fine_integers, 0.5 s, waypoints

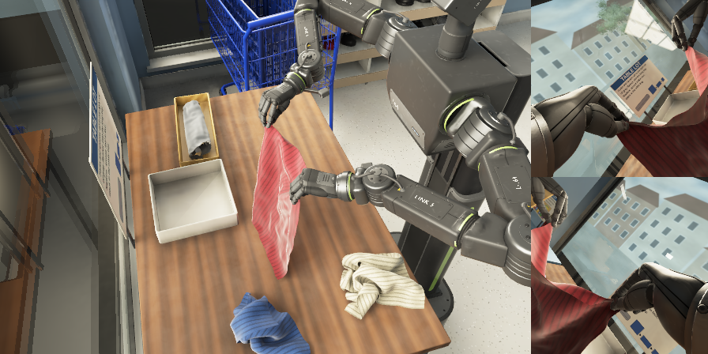R 475 -98 1137, 50 28 -82, 71 41 57, 0, tips 10 32 106, 15 41 105, 3 41 107, -11 38 102, -23 39 92. L 475 153 1137, 50 -29 -82, -71 41 -58, 0, tips 13 -34 104, 17 -41 105, 2 -39 106, -11 -38 103, -24 -40 92. Base. Camera 680 776 1906, -14 -66 -74, -97 25 -3
47509,-9814,113710,13688,23740,7429,0,977,3176,10600,1518,4105,10492,281,4070,10667,-1056,3783,10180,-2274,3934,9177,47491,15317,113735,-13686,23731,-7566,0,1302,-3423,10433,1732,-4077,10503,199,-3866,10590,-1054,-3809,10251,-2351,-3987,9191,0,0,0

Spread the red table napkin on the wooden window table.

47481,-9898,117209,13688,23727,7439,0,1484,5824,9590,1654,2889,10010,401,3281,10256,-1053,3767,10171,-2267,3930,9177,47425,15326,117257,-13687,23725,-7577,0,1505,-5235,9640,1646,-3113,10046,364,-3241,10241,-1052,-3845,10212,-2333,-4028,9193,-2,15,0
